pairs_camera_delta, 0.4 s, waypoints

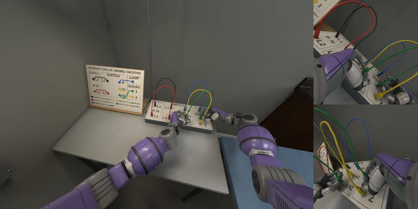R 261 71 653, -89 33 30, -2 -70 71, 0, tips 17 35 106, 19 56 109, 6 45 62, -10 43 56. L 176 68 627, 87 -5 49, 44 55 -71, 2, tips 17 -34 107, 20 -56 108, 6 -45 62, -10 -43 56. Base. Head -3 44. Camera 570, 0 -72 -69

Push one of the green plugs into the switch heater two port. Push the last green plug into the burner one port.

R: position x=+1 y=+1 z=+1 rotation rx=+0.0 ry=+0.0 rz=+0.0 thumb thumb_x=+2 thumb_y=+15 thumb_z=-9 index index_x=+2 index_y=-14 index_z=-8 middle middle_x=+0 middle_y=+0 middle_z=+0 ring ring_x=+0 ring_y=+0 ring_z=+0 | L: position x=+0 y=+4 z=+6 rotation rx=+2.8 ry=-0.8 rz=+1.2 grip=-2 thumb thumb_x=+0 thumb_y=-5 thumb_z=-2 index index_x=+1 index_y=+7 index_z=-5 middle middle_x=+0 middle_y=+1 middle_z=+1 ring ring_x=+0 ring_y=+0 ring_z=+0 | base forward=+0 left=+0 turn_left=+0.0 | head pan=+0.1 tilt=-0.1
